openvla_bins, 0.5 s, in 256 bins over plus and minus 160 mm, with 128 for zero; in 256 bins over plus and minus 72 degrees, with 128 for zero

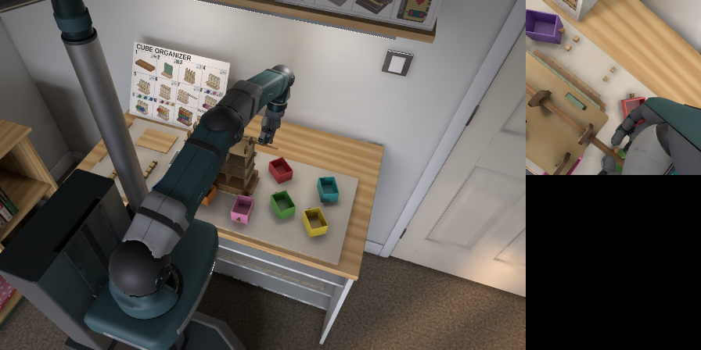R -3 -93 1248, -34 94 1, 23 7 97, 8, tips 17 30 107, 18 63 108, 7 43 71. Base. Camera 1108, 3 -65 -76

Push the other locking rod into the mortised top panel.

176 143 116 149 129 117 18 128 128 128 128 128 128 128 128 129 128 128 128
